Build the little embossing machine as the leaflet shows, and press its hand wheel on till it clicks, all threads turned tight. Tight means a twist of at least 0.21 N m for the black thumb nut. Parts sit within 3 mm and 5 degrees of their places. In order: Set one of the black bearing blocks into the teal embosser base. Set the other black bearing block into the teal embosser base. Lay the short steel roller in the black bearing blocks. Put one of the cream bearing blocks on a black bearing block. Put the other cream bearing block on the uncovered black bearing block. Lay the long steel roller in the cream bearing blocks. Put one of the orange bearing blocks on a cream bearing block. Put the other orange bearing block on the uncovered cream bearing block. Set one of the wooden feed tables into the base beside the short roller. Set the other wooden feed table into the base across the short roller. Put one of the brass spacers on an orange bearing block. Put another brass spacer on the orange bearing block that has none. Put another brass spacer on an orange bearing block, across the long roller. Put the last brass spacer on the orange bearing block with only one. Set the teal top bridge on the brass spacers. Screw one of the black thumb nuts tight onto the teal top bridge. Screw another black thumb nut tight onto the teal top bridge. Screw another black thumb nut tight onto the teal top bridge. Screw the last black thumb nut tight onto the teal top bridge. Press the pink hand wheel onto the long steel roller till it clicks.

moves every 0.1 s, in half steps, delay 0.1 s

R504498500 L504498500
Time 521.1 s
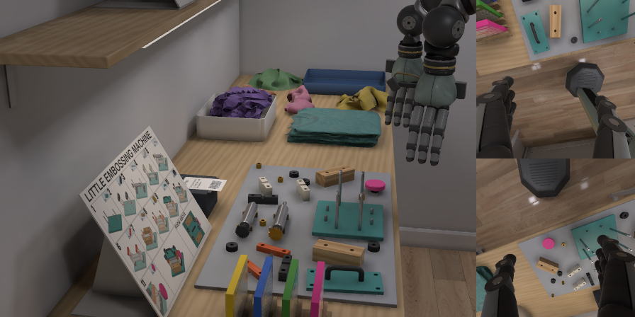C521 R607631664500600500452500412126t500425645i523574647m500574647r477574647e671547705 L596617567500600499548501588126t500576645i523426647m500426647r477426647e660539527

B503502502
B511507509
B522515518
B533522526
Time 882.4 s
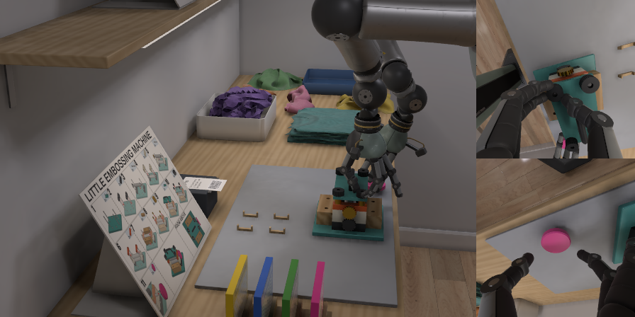C521 R596679682470594517451500413070t500455645i523603629m500543647r477601631e594575731 L573663617500600500417500556018t500517644i523487645m500481646r477420645e547552562

L503498497500548500500t500482492i500512495m500519493
L503498495500548500500t500479490i500515494m500521492
L503498495500548502500t500480491i500514494m500520492
L503498495500546502500t500482492i500512495m500519493
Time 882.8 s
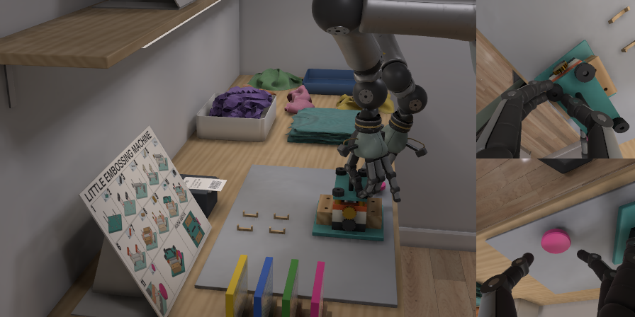C521 R596679682470594517452500413070t500455645i523603629m500543647r477601631e595575731 L574663617501600500444500583018t500517644i523487645m500481647r477420645e547549563

L503498497500546500500t500479490i500514494m500521492
L501498498500548500500t500476488i500516492m500523490
L501498496500548500500t500477489i500516493m500522491
L501498496500548502500t500482492i500512495m500519493e504486509
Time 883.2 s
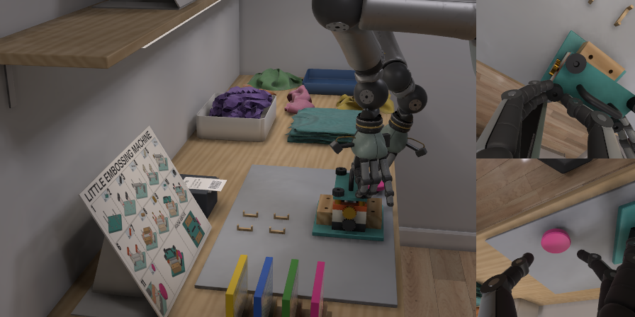C521 R596679682470594517452500413070t500455645i523603629m500543647r477601631e595575731 L574663616501600500476500597018t500517644i523487645m500481647r477420645e547547564

L501498496500546502500t500479490i500514494m500521492
L501498496500548500500t500476488i500516492m500523490
L501498496500548500500i500518492m500524490
L501498496500548500500
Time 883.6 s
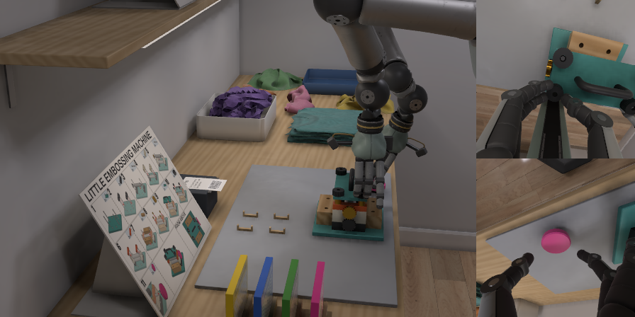C521 R596679682470594517452500413070t500455645i523603629m500543647r477601631e595575731 L574663616501600500512500599018t500517644i523487645m500481646r477420645e547545565

L501498498500546500500t500475487
L500498500500534500500
L500498500500524502500
L500498500500518502500
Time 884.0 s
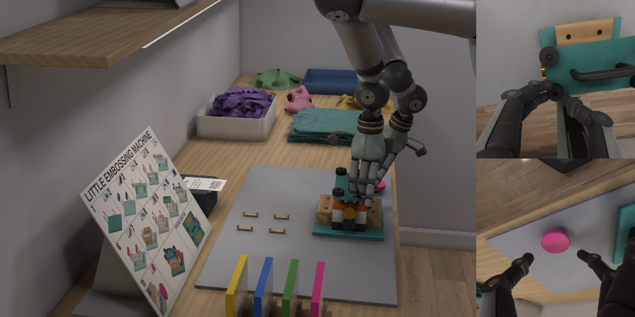C521 R596679682470594517452500413070t500455645i523603629m500543647r477601631e595575731 L575663615501600499542500591017t500517644i523487645m500482646r477420645e548543566

L502498500500496500500
hold
hold
hold
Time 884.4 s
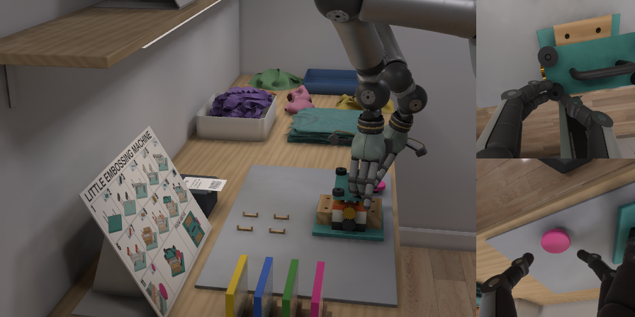C521 R596679682470594517452500413070t500455645i523603629m500543647r477601631e595575731 L575663615501600499543500590016t500517644i523487645m500482646r477420645e548543566

hold
L500500500500514500500i500519491m500521491
L500500498500524500500
L501498498500518500500
hold
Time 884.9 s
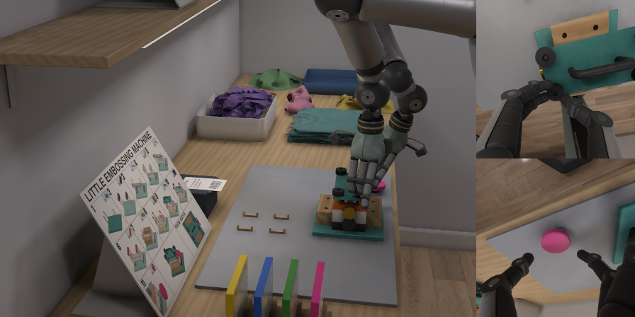C521 R596679682470594517452500413070t500455645i523603629m500543647r477601631e595575731 L575663615501600499550501586017t500517644i523486645m500482646r477420645e548543566

hold
R501504498 Lt500481491i500516493m500516493
R503512495 Lt500493498i500506498m500506498
R503522495 Lt500501500i500500501m500499500
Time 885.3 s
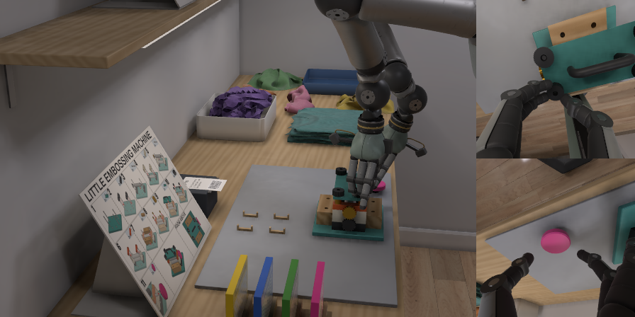C521 R596679682470594517451500413070t500455645i523603629m500543647r477601631e595575731 L575663614501600499552501585017t500517644i523486646m500482646r477420645e548543567

R503526495 Li500499500
R503524497
R503518497t500502500m500498500r500502498e518520514 L502498500t500500499i500500499m500500499
R502510500t500505500m500495500e523518517 L502492500t500502500i500498500m500498500
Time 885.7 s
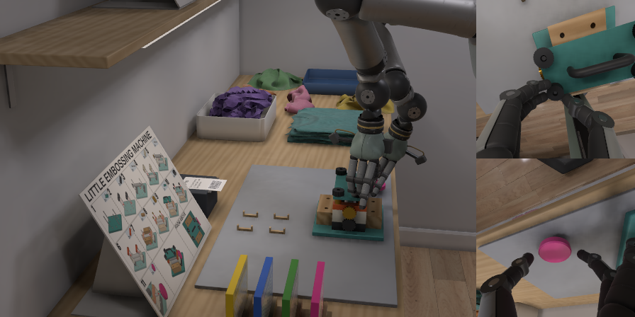C521 R596684681470594517451500413070t500455645i523603629m500543647r477601631e596579731 L574663614501600499553501585021t500519644i523484646m500480647r477420645e548543566

R502506500t500508500m500491500e518512516 L502486500t500506500i500492500m500495500r500493496
Rt500511500m500489500r500502498e512506509 L502484500t500507500i500491500m500494500r500488493
Rt500512500m500488500 L501484498i500494500m500497500r500484489
Rt500511500m500495500 Lt500503500r500485489
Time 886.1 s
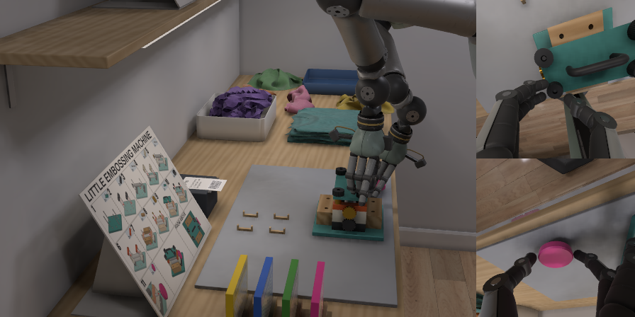C521 R596687682470594517451500413056t500461645i523603629m500535647r477600631e600583733 L574660615501600499553501585029t500523644i523478646m500476646r477415642e548541566

Rt500504499i500499501m500491498r500502498
Rt500515496i500495505m500473492r500499500 Lt500500501r500493494
Rt500525491i500494505m500457482r500497503 Lr500496497
Rt500529490i500494505m500455480r500494504 L504498499
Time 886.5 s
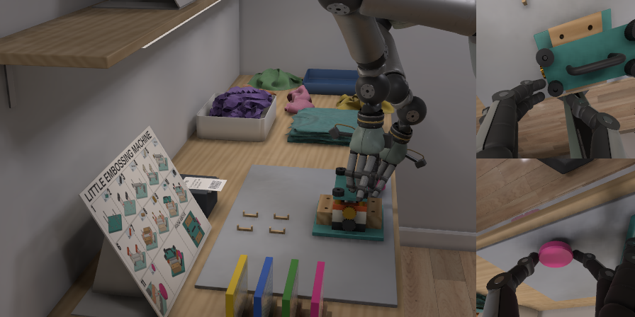C521 R596687681470594517451500413051t500465645i523602630m500533647r477599632e600583733 L574659615501600499553501585033t500526644i523476646m500475646r477400631e548540566

R503498497t500531490i500494505m500455480r500495504 Lr500499499
Ri500494505r500494504
R501496498t500530490i500493505r500493504 L501498498
R501484498r500495503 L499488496r500498498
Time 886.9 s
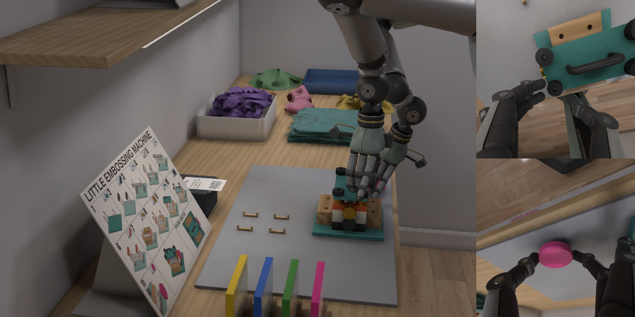C521 R596687681470594517451500413049t500466645i523595636m500532646r477593637e600583733 L575659615501600499553501585033t500526645i523476646m500475646r477399631e548540566

R501474498498500500500r500494503 L493476489r500498498
R503472497492504500500i500495503r500493504 L479468470
R503472497484510500500e557480558 L464466451
R501466498473516500500i500495503r500494503e605478588 L460476444e506494412
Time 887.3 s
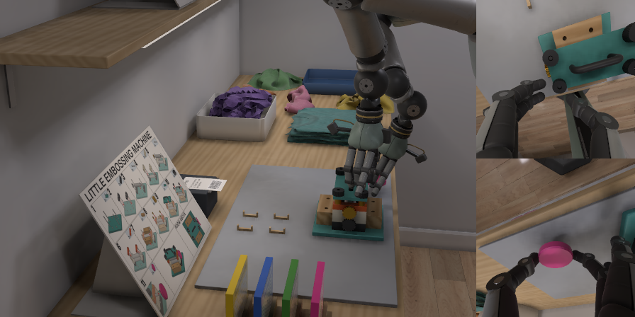C521 R596683681470594515450498413049t500466645i523589640m500532646r477585642e601580736 L572655612500600499553501585033t500526645i523476646m500475646r477402633e549536561

R502460500465520500500 L460486446r500497498e506510412
R500452500459524499500 L458490442r500495496e510512413
R493444497446532496500i500498501r500498501 L449494434r500496496e516520404
R484442492435538493500 L444498427r500497497e522526400
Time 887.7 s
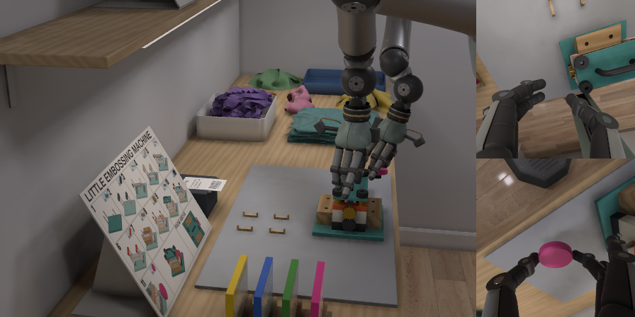C521 R596676681472596500440482422049t500466645i523585642m500532646r477579645e626573754 L564651601501600500553500585033t500526645i523476646m500475646r477401633e551536542

R474448484432538489500 L442500421500500502500r500498498e528530403
R464462478430538484500i500498501 L443500425r500497498
R452480472431536477500 L453500439
R448494471432532473500 L465500457e518514463
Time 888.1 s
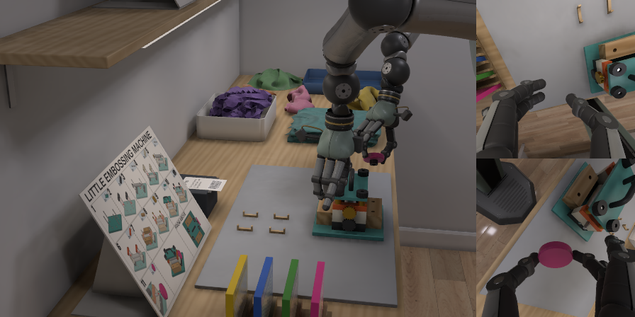C521 R591664678474587459418457462049t500466645i523583643m500532646r477578645e651566761 L551651584500600500553499585033t500526645i523476646m500475646r477400632e557542521

R455506476435530470500 L477498473e512520473
R462516480439526469500 L488498482r500499499e508516482
R471526482444520470500 L493498489
R480534484450516471500 L498498492500500500500
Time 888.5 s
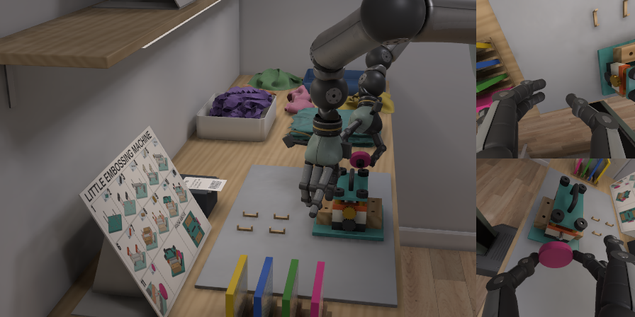C521 R581665672477565427405468501049t500466644i523582644m500532646r477578645e647571760 L544651576500600500553500585033t500526645i523476646m500475646r477398630e560545514

R485538489457514473500
R492538494463510476500
R497532497473506482500 L502500500
R500520498483504490500
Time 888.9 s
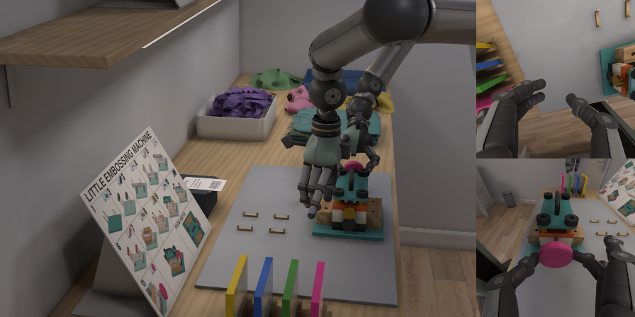C521 R577672669480544412402489517049t500466644i523582644m500532646r477578645e639582756 L544651576500600500553500585033t500526645i523476646m500475646r477398629e561545513

R502512500490504494500
R502506500495502495500
hold
hold
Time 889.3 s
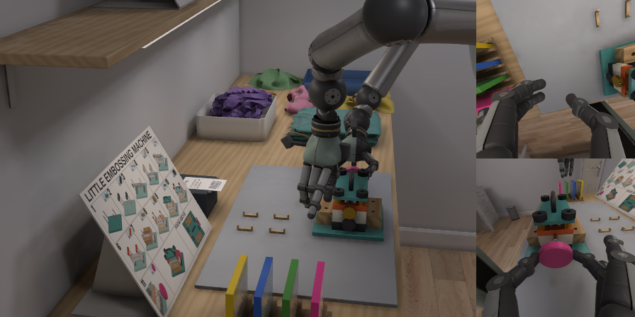C521 R577676669481534408402500520049t500466644i523582644m500532646r477578645e638587754 L544651576500600500553500585033t500526645i523476646m500475646r477397629e561545514

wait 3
R501500498
R501500496
R500500492
R500500490
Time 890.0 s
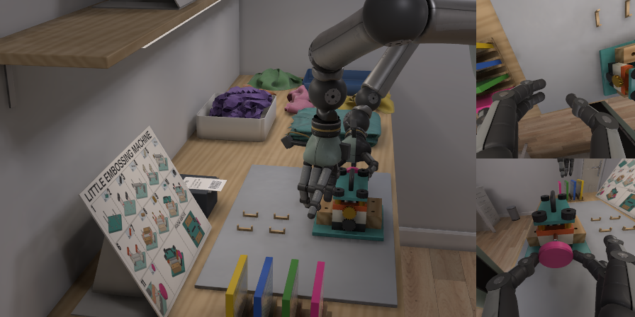C521 R577676669481534408402500520049t500466644i523582644m500532646r477578645e638587754 L544651576500600500553500585033t500526645i523476646m500475646r477397629e561545514

R500502490
R500502490
R500500490
R499500488
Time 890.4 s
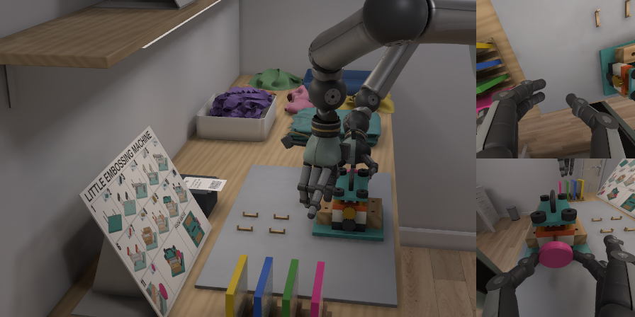C521 R576677667481534408402500520049t500466644i523582644m500532646r477578645e637588753 L544651576500600500553500585033t500526645i523476646m500475646r477397629e561545514

R499500488
R500498490e487498497
R500498490e487498497
R497498488
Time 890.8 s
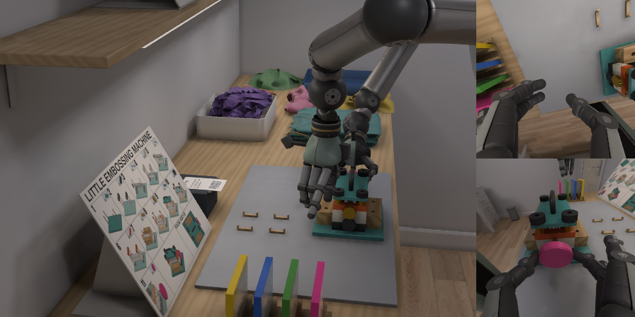C521 R576677664481534408402500520049t500466644i523582644m500532646r477578645e635588753 L544651576500600500553500585033t500526645i523476646m500475646r477397629e561545514

R500498490
R500498490
R500500490
R500500490
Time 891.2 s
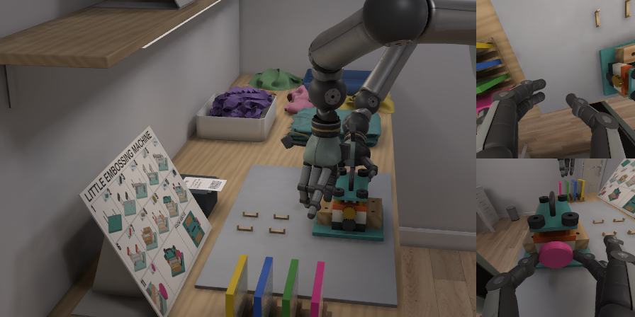C521 R575677663481534408402500520049t500466644i523582644m500532646r477578645e634589752 L544651576500600500553500585033t500526645i523476646m500475646r477397629e561545514

R500500492
R501498498
hold
R501500498
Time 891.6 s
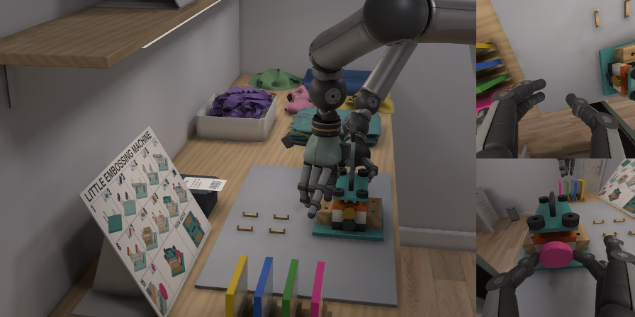C521 R575677662481534408402500520049t500466644i523582644m500532646r477578645e634589752 L544651576500600500553500585033t500526645i523476646m500475646r477397629e560545514

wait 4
R501500494
R500500492
R499500488
R498500484
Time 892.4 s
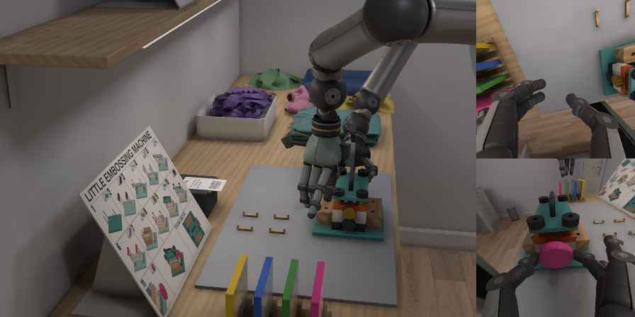C521 R575677662481534408402500520048t500466644i523582644m500532646r477578645e634589752 L544651576500600500553500585033t500526645i523476646m500475646r477397629e560545514

R497498480
R499498478
R498498474
R497498472
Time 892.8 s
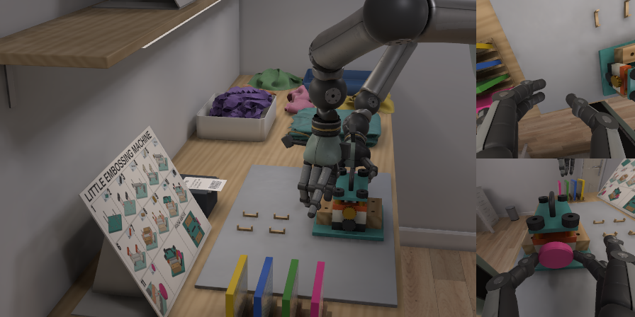C521 R575677661481535408402500521048t500466644i523582644m500533646r477578645e634589752 L544651576500600500553500585033t500526645i523476646m500475646r477397629e560545514

hold
hold
R498500482
R499500488
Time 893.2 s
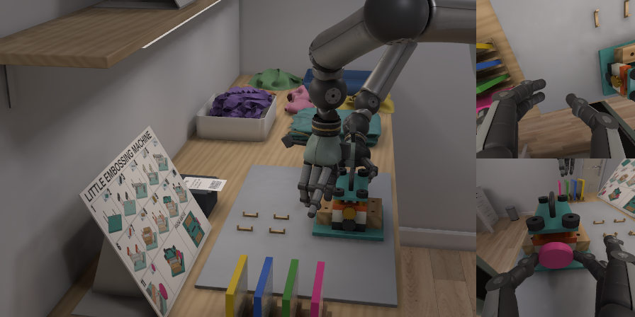C521 R575677661481535408402500521048t500466644i523582644m500532646r477578645e634589752 L544651576500600500553500585033t500526645i523476646m500475646r477397629e561545514

R501500496
R502500501
R503500503
R504500507
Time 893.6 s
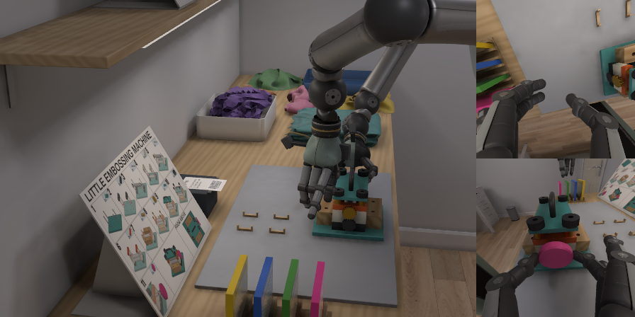C521 R575677661481534408402500520048t500466644i523582644m500532646r477578645e634589752 L544651575500600500553500585033t500526645i523476646m500475646r477397629e561545513

R504500509
R504500509502500500500
R504500507
hold
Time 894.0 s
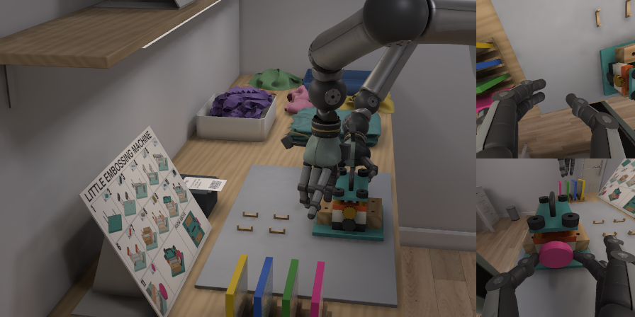C521 R575677662481535408402500520048t500466644i523582644m500532646r477578645e634589752 L544651575500600500553500585033t500526645i523476646m500475646r477397629e561545513

hold
R503500505
R503500503
R502500500
R501500498
R501500496
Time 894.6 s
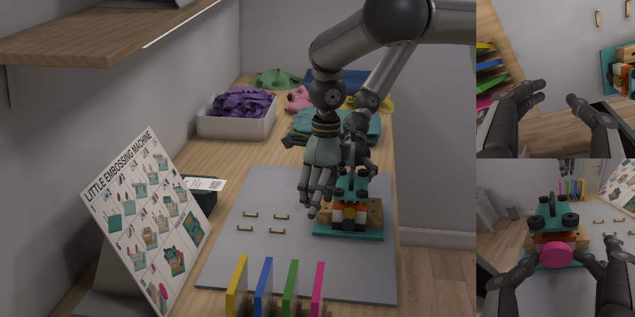C521 R575677662481535408402500520048t500466644i523582644m500532646r477578645e635589752 L544651576500600500553500585033t500526645i523476646m500475646r477397629e561545514

R501500494
hold
hold
R501498498
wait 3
